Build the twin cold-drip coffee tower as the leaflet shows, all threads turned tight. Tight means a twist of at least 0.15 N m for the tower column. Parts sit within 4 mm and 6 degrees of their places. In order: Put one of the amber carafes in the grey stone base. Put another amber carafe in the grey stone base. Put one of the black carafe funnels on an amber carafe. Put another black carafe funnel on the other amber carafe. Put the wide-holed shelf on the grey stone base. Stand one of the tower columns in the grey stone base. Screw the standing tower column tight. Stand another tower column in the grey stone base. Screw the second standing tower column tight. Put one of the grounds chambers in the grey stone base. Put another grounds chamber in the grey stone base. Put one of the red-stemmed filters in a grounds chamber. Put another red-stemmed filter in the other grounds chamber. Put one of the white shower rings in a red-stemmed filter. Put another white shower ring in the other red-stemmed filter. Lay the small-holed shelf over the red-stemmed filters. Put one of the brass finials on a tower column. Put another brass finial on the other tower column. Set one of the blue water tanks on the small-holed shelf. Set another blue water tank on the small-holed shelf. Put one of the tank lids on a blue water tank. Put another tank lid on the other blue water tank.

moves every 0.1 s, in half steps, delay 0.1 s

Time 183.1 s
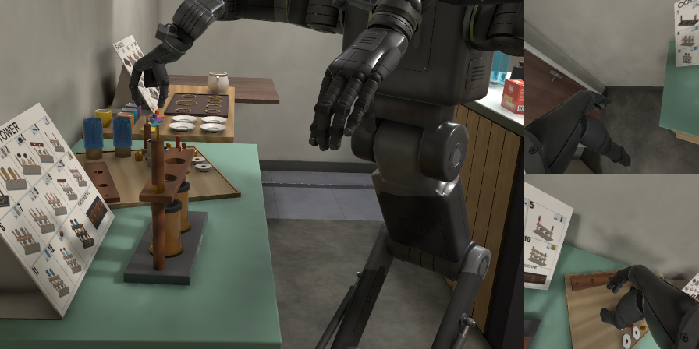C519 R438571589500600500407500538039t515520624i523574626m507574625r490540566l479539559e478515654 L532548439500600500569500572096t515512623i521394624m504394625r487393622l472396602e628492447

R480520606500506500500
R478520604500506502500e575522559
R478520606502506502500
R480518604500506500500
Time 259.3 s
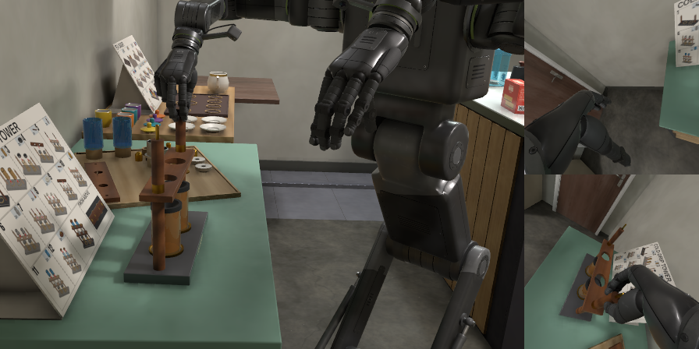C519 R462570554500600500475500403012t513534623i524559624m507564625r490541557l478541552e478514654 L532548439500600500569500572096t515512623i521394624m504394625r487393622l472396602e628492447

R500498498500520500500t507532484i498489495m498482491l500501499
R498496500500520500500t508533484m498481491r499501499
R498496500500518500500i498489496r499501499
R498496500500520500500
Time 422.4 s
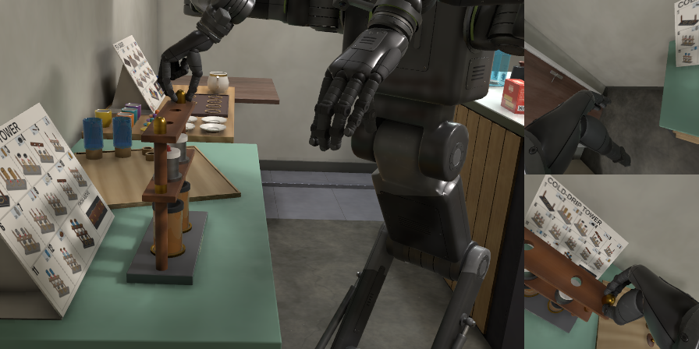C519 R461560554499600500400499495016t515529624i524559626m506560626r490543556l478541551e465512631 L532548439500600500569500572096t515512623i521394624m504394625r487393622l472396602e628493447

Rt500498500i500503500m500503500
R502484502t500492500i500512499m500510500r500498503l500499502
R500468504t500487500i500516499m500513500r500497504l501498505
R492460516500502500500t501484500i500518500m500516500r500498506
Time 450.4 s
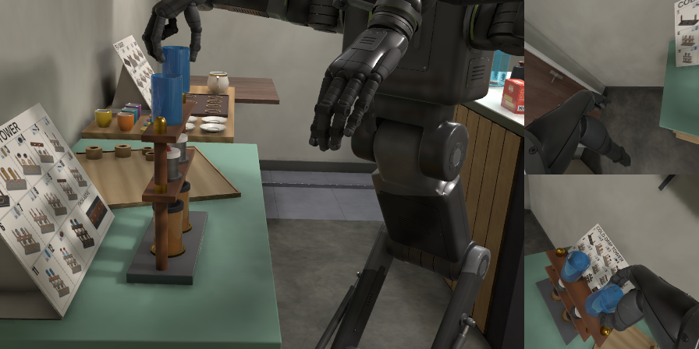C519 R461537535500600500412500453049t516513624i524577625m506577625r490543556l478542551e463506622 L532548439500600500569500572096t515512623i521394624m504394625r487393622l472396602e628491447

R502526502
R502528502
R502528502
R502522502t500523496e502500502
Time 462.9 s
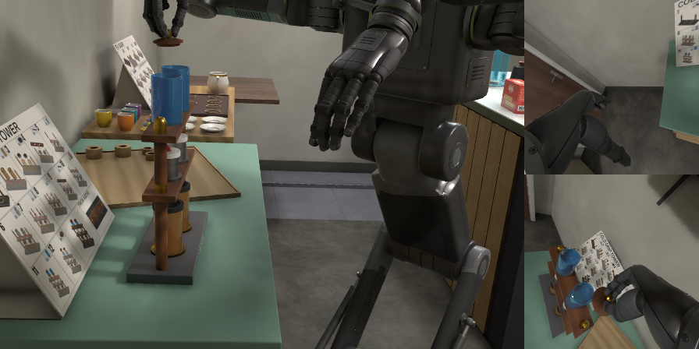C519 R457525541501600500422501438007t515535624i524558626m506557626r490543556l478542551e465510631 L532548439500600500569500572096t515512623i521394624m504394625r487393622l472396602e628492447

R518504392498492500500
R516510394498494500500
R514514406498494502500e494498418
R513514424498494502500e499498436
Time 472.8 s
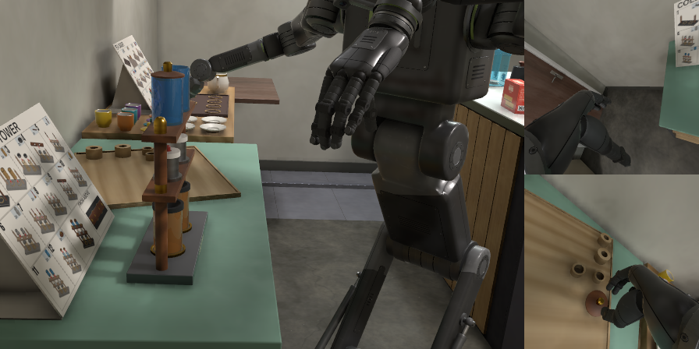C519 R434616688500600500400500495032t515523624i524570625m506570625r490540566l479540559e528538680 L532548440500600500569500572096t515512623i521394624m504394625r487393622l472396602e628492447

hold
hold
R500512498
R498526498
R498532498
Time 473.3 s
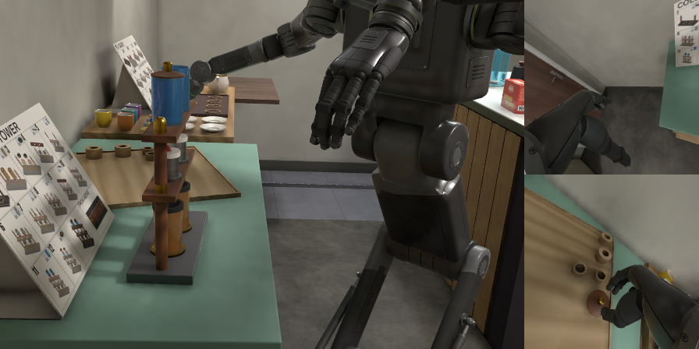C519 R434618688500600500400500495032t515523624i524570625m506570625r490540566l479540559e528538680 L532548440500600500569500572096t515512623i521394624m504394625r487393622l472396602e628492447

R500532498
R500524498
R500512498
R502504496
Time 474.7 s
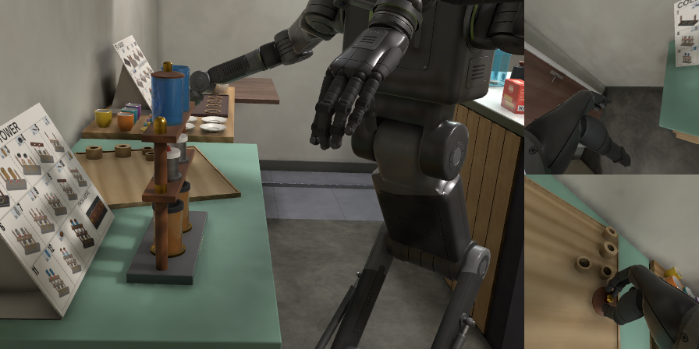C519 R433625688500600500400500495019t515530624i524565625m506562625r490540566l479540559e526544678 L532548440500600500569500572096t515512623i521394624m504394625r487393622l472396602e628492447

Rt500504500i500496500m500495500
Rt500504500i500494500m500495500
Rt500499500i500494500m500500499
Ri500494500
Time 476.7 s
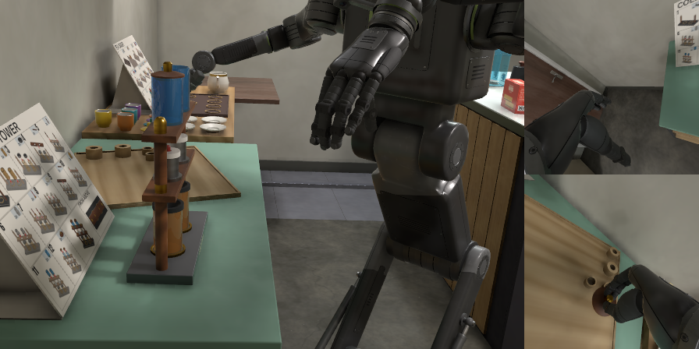C519 R436607677500600500401500486008t515534624i524557626m506556625r490541557l478541552e532532682 L532548440500600500569500573096t515512623i521394624m504394625r487393622l472396602e628492447

R509458448500490498500r499501499
R511450436500490498500
R512440420498488500500e508482504
R514434414498486500500
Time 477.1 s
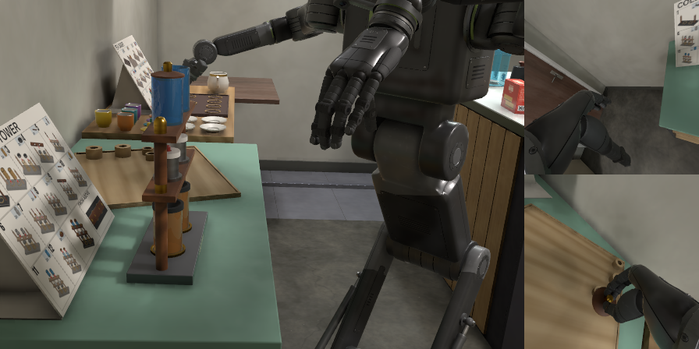C519 R438598665500600501402500479008t515534624i524557626m506556625r490542556l478542551e534526683 L532548440500600500569500572096t515512623i521394624m504394625r487393622l472396602e628492447

R516432412500486500500t502512497i499493498m500494497r500501499
R516434410500484500500t502513496i499493497
R514432408500484500500t502514496i499492497m499493497e488486500
R514432410500486498500e484490500
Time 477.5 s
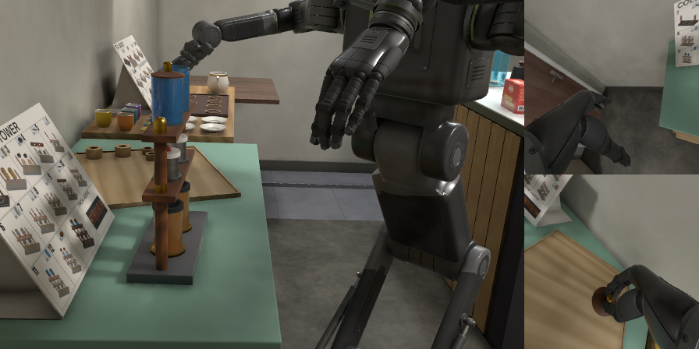C519 R441584647499600500405499469007t515534624i524557626m507556625r490543556l478542551e535522684 L532548440500600500569500573096t515512623i521394624m504394625r487393622l472396602e628492447

R514432410500486500500e476488498
R516434410500484500500e472488499
R516432410500484498500e462486497
R516432412500486498500e454492493
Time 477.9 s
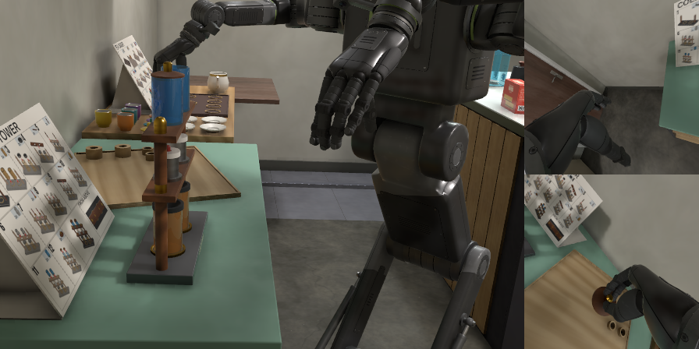C519 R444570628499600500409499459006t515535624i525557625m505555625r490543556l478542551e530519684 L532548440500600500569500572096t515512623i521394624m504394625r487393622l472396602e628492447

R516432410498486500500
R514432410498486500500t501512496m500495497
R514434412500484498500t501513496
R516432410500484500500t501509497i498494498m500497498
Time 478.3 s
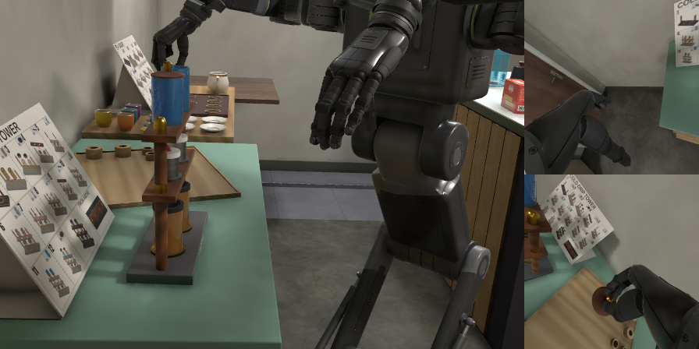C519 R448555609499600500414499449006t515535624i525557625m505555625r490543556l478542551e518517681 L532548439500600500569500572096t515512623i521394624m504394625r487393622l472396602e628492447

R516434412500486500500
R516434410500486500500e411496456
R516436408500484500500e405498446
R516444404500484500500
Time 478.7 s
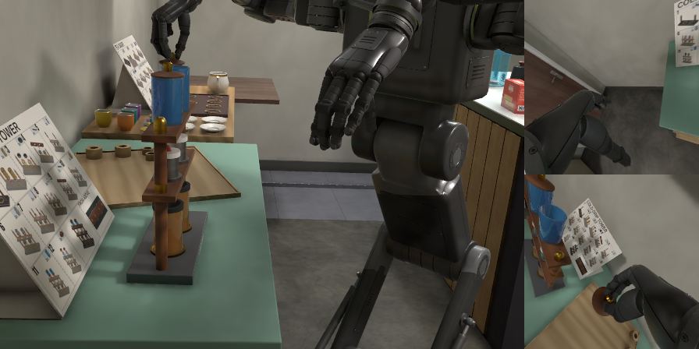C519 R451541590500600500420500440007t515534624i524557626m505555624r490543556l478542551e501515674 L532548439500600500569500572096t515512623i521394624m504394625r487393622l472396602e628492447

R518452402500484498500
R520460396500484500500
R520470396500486500500
R522480392500486500500
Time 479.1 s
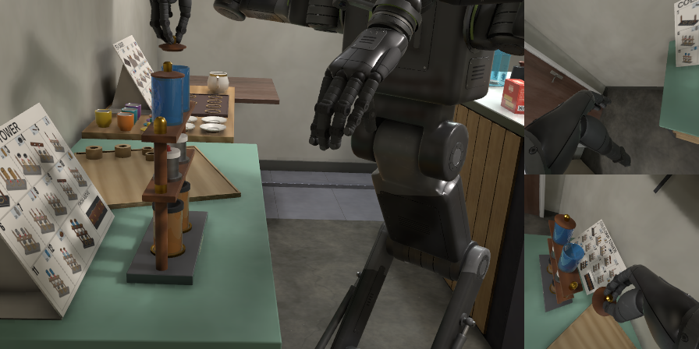C519 R455531569500600500428500431007t515534624i524557626m505555624r490543556l478542551e481512658 L532548439500600500569500572096t515512623i521394624m504394625r487393622l472396602e628492447

R520490392498486500500
R520498398498486500500
R518500414500488500500
R515506434500490502500t500509498
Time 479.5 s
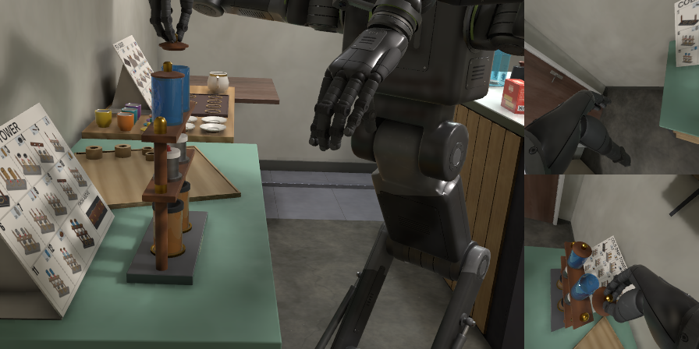C519 R459529546500600500435500424007t515534624i524557626m505555624r490543556l478542551e468509638 L532548439500600500569500573096t515512623i521394624m504394625r487393622l472396602e628492447

R511518456498494502500
R508522478498496500500
R504516492
R502508500
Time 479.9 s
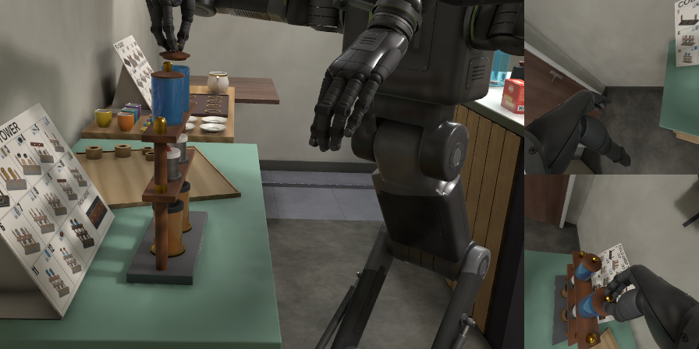C519 R461532535500600500440500420007t515534624i524557626m505555624r490543556l478542551e464510628 L532548439500600500569500572096t515512623i521394624m504394625r487393622l472396602e628492447

hold
R502500502
hold
hold
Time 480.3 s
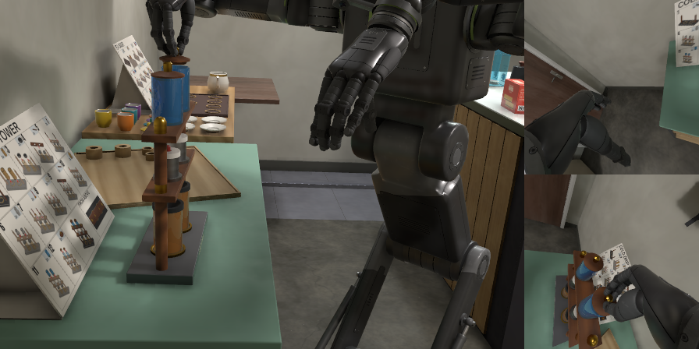C519 R461534534500600500440500420007t515534624i524557626m505555624r490543556l478542551e464510629 L532548439500600500569500573096t515512623i521394624m504394625r487393622l472396602e628492447

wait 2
R504498504
hold
R504496504
R504496502
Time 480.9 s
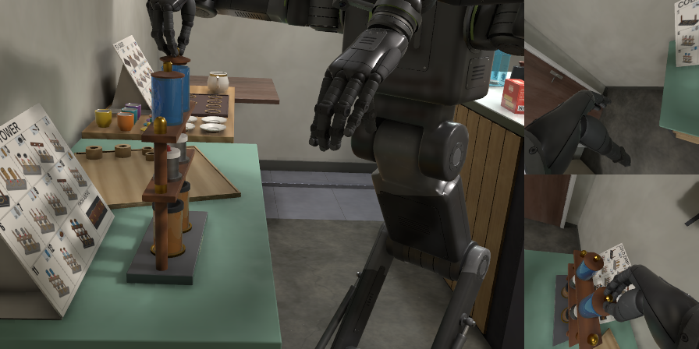C519 R461534535500600500440500420007t515534624i524557626m505555624r490543556l478542551e464510629 L532548439500600500569500572096t515512623i521394624m504394625r487393622l472396602e628492447

hold
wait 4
R502504502
R502512502498500500500
R502514502
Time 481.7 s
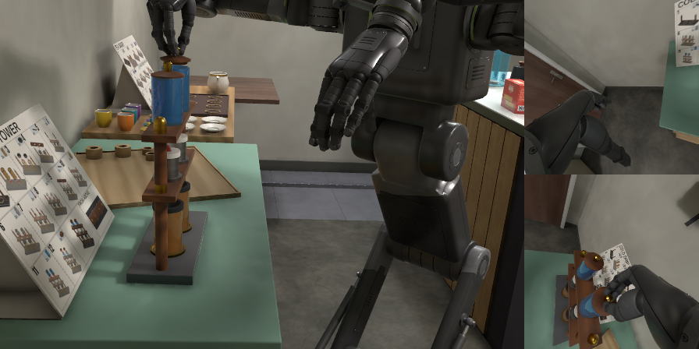C519 R461534535500600500440500420007t515534624i524557626m505555624r490543556l478542551e464510629 L532548439500600500569500572096t515512623i521394624m504394625r487393622l472396602e628492447

R502512504
R502510502
R502506502
hold
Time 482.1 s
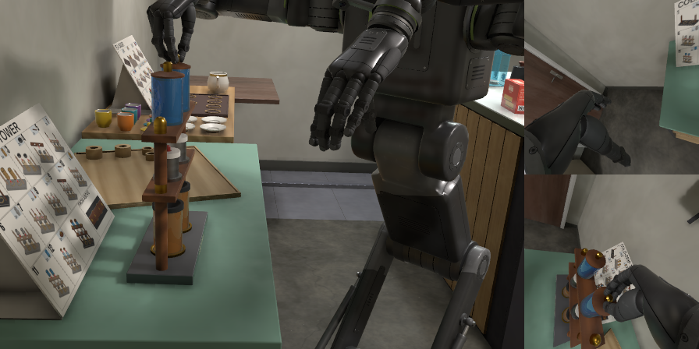C519 R461537535500600499440499420007t515534624i524557626m505555624r490543556l478542551e465512631 L532548439500600500569500572096t515512623i521394624m504394625r487393622l472396602e628492447

R502502500t501511496i498492497
Rt502512496m501495498
Rt502514496i498491497
R502502502t501511497i498493498m500496499
Rt500504499i499498499m499499499
Rt500499500i500501500m499500500
Rt500498500i500502500m500501500
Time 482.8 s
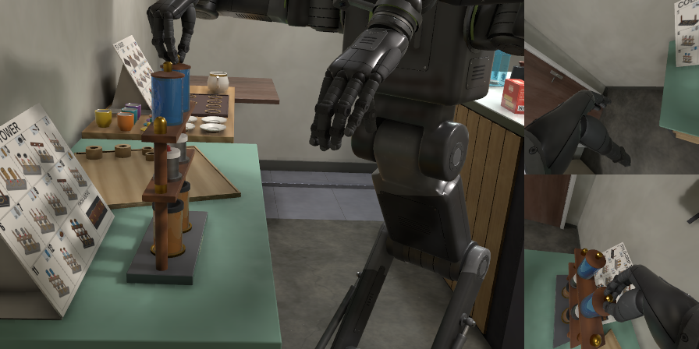C519 R461537535500600499440499420008t515534624i524557625m506556625r490543556l478542551e465512631 L532548439500600500569500572096t515512623i521394624m504394625r487393622l472396602e628492447

Rt500498500i500502500m500502500
Rt500498500i500503500m500503500
R502500502t500494500i500508500m500507500r500499501l500499501
R502488502t500488500i501515500m500515500r500499502e500490500 Le502500500
R504474502t500484500i501521500m500517501r500498506l501498505
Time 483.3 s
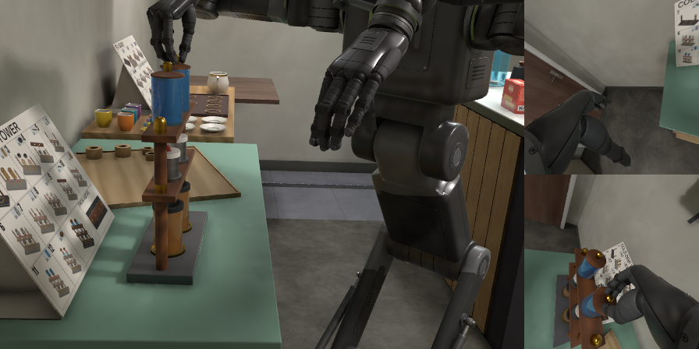C519 R461537535500600499440499420019t515529624i524563625m506562625r490542556l478541551e465512631 L532548439500600500569500572096t515512623i521394624m504394625r487393622l472396602e628492447

R510462502t500483500i499518500m501518501r500499504l501499504
R518458504i499512500m501513500l501498504
R532464509i499505500r500500502l501499503
R548476515
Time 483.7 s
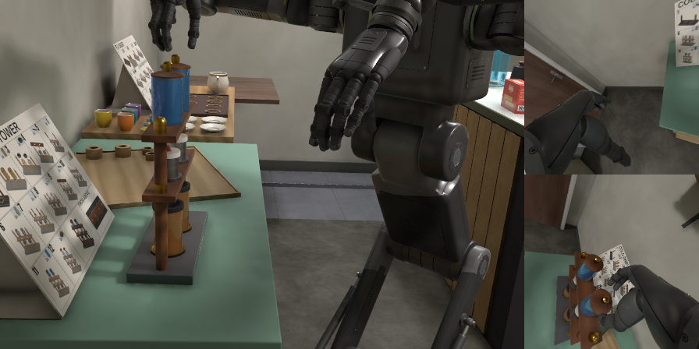C519 R463530536500600499440499420057t515511625i524584625m506583625r490541561l479539556e465509629 L532548439500600500569500573096t515512623i521394624m504394625r487393622l472396602e628492447

R562486517r500500502l500500502
R564494519r500500502
R554496515r500500502l500500501
R540498511r500500502l500500501
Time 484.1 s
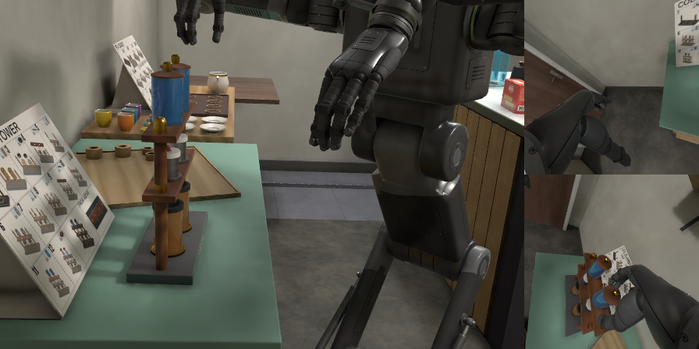C519 R476528539500600499440499420060t515509624i524584625m507584625r490541564l479539558e465507630 L532548439500600500569500572096t515512623i521394624m504394625r487393622l472396602e628492447

R526498508r500500502
R514498504
R508498502
hold
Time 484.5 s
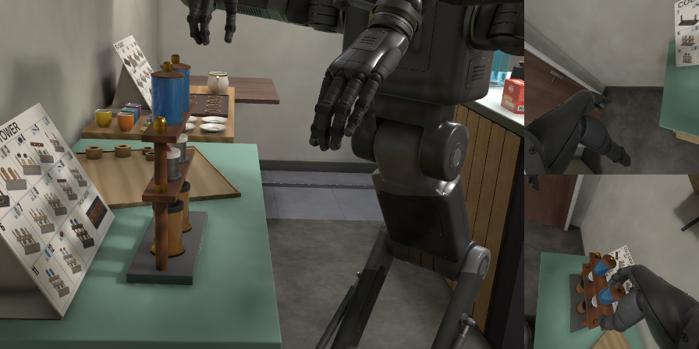C519 R480528541500600499440499420060t515509624i524584625m507584625r490541566l478539559e465506629 L532548439500600500569500572096t515512623i521394624m504394625r487393622l472396602e628492447

hold
hold
hold
hold
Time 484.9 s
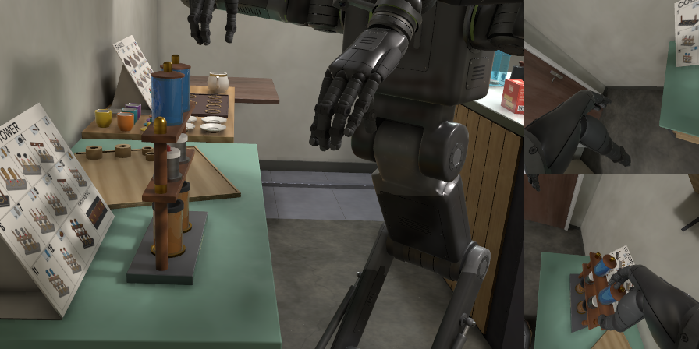C519 R480528541500600499440499420060t515509624i524584625m507584625r490541566l478539559e465506629 L532548439500600500569500572096t515512623i521394624m504394625r487393622l472396602e628492447

hold
hold
hold
hold
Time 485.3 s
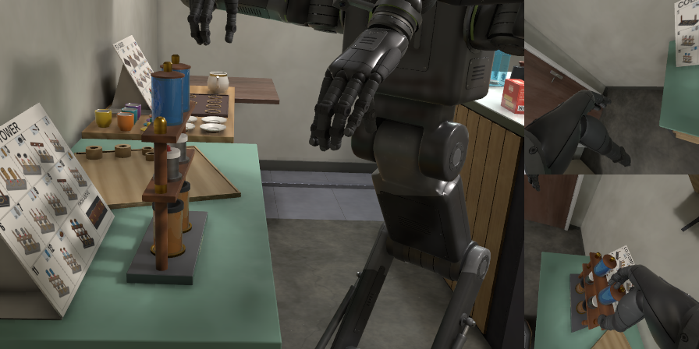C519 R480528541500600499440499420060t515509624i524584625m507584625r490541566l478539559e465506629 L532548439500600500569500572096t515512623i521394624m504394625r487393622l472396602e628492447

done
